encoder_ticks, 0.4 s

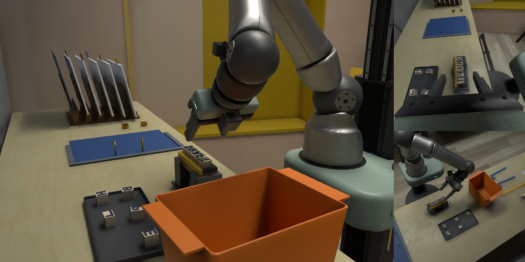R joints -157 -33 -114 116 123 -97 157, 420 55 157, 1 -72 -70, -100 -1 0, 65. Torso joints 383. Camera 703 679 360, -37 -88 -28, -92 39 -2
259,1672,754,3373,3448,942,3839,65,383

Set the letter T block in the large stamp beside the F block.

240,1701,782,3309,3490,879,3805,80,383
